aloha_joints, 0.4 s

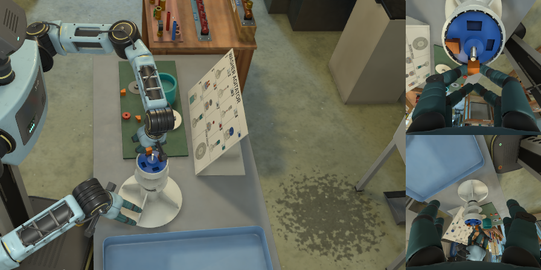R joints 89 80 -73 121 112 -83 -122, 409 -235 341, 11 41 -91, -97 26 0, 112, tips 19 -66 131, 19 66 131, -19 66 131, -19 -66 131. L joints 105 6 -103 74 111 -103 100, 449 34 283, -20 28 -94, -82 -57 0, 15, tips 19 16 131, 19 -16 131, -19 -7 127, -19 6 127. Torso joints 749. Base. Camera 589 -855 1516, 2 62 -79, 99 12 12
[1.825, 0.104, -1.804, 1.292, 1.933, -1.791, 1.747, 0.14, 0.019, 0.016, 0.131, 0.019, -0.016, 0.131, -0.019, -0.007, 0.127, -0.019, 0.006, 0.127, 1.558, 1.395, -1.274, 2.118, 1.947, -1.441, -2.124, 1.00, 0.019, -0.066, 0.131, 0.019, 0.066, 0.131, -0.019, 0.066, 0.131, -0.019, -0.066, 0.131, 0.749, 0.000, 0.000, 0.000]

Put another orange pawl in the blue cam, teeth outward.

[1.806, 0.119, -1.814, 1.319, 1.910, -1.758, 1.752, 0.00, 0.019, 0.008, 0.128, 0.019, -0.002, 0.126, -0.019, -0.004, 0.126, -0.019, 0.003, 0.126, 1.558, 1.395, -1.274, 2.117, 1.947, -1.441, -2.125, 1.00, 0.019, -0.066, 0.131, 0.019, 0.066, 0.131, -0.019, 0.066, 0.131, -0.019, -0.066, 0.131, 0.749, 0.000, 0.000, 0.000]
